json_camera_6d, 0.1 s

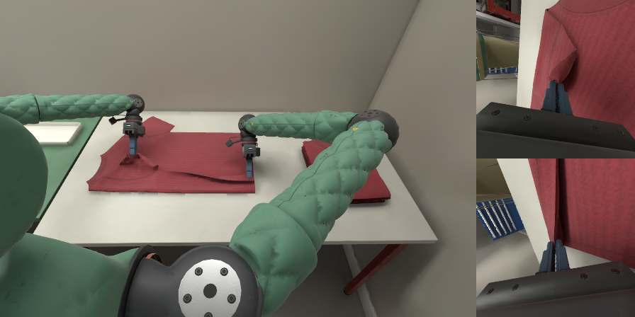R 45 68 1021, 0 100 -3, -3 3 100, 4. L -450 -27 1067, 0 100 -4, -4 4 100, 4. Base. Camera 1625, 2 -70 -72
{"right": {"position": [0.045, 0.068, 1.021], "rotation": [-1.000, 0.003, -0.031, -0.031, 0.034, 0.999], "gripper": 0.004}, "left": {"position": [-0.450, -0.027, 1.067], "rotation": [-0.999, 0.003, -0.037, -0.037, 0.042, 0.998], "gripper": 0.004}, "base": [0.000, 0.000, 0.000]}

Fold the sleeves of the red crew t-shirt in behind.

{"right": {"position": [0.045, 0.072, 1.028], "rotation": [-0.999, 0.000, -0.035, -0.035, 0.061, 0.997], "gripper": 0.000}, "left": {"position": [-0.450, -0.016, 1.089], "rotation": [-0.999, -0.001, -0.034, -0.034, 0.063, 0.997], "gripper": 0.000}, "base": [0.000, 0.000, 0.000]}
